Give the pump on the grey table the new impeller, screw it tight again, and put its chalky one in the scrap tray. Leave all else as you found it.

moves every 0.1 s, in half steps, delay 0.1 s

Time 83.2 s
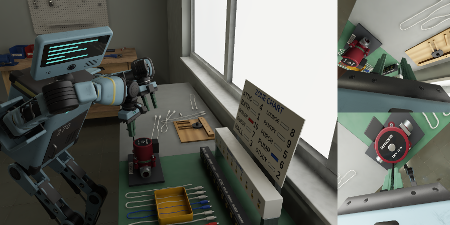C524 R452646521500600500447500415004e407575459 L472637573524594476570500571040e456613658

R503500503500616500500e490466525
R503500503500608500500
R503502503500568500500
R502504501500524500500e504506499
R501508498500504500500
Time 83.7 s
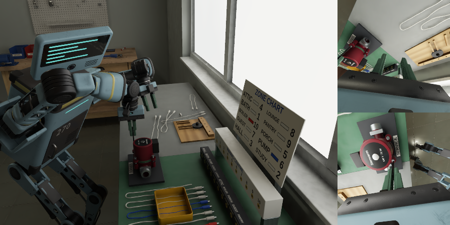C524 R452646522500600500401500484004e405568465 L472637573524594476570500571040e456613658

R499512498e508518490
Re506514492
R500502500500500500500
hold
hold
R498502499500452500500
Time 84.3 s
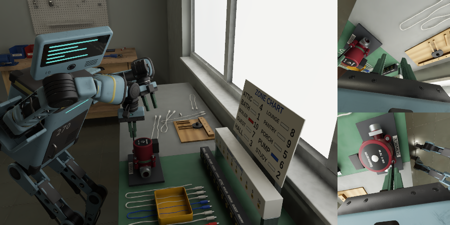C524 R452648522500600500401500485004e407571463 L472637573524594476570500571040e456613658

R495502497500402500500
R495502495500384500500
R497502495500384500500
R498502494500384500500e506528484
R498502492500384500500
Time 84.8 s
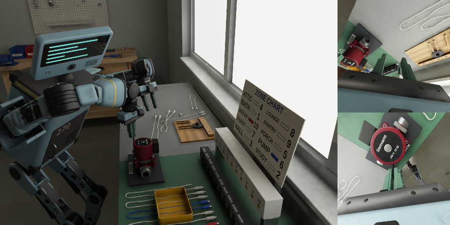C524 R451648521500600500452500412004e408578458 L472637573524594476570500571040e456613658

R500502492500384500500
R502502493498384501500
R502502493498384501500e506524490
R504502493500384500500
R505502495500384500500
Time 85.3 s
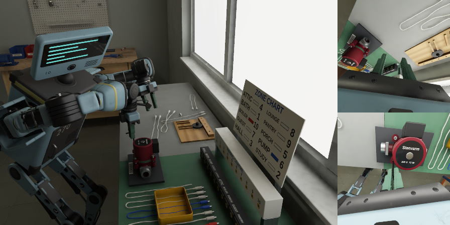C524 R452647520500600500556500417004e410585455 L472637573524594476570500571040e456613658

R505502497500384500500e508522498
R505502497498384501500
R506502498498384501500
R506504498500384500500
R506504500500384500500e507518502
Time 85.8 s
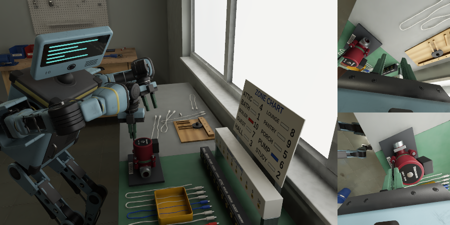C524 R453647519500600500599500512004e412592454 L472637573524594476570500571040e456613658

R505504503500384500500
R505504503498384501500
R503504503498384501500e508516506
R501504504500382500500
R499504504500384500500
